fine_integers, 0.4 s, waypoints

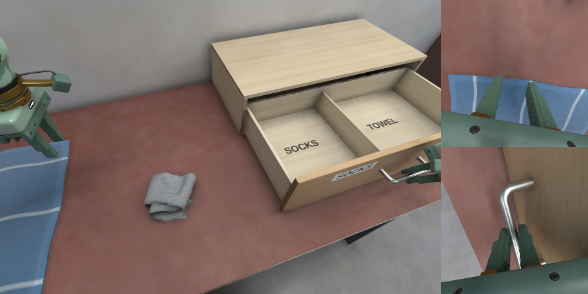R 426 -461 74, 36 12 -92, 87 30 38, 13. L 442 355 173, 0 1 -100, -99 -17 0, 34. Base. Head 0 52. Camera 155 1 532, 62 0 -79, 0 -100 0
42641,-46103,7426,16724,23385,4584,1253,44237,35487,17262,-23927,20232,60,3362,0,0,0,17,9067

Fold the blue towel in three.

40678,-46291,15239,17689,23205,4045,3073,44239,35436,17293,-23922,20230,64,3362,18,-3,1,14,9068
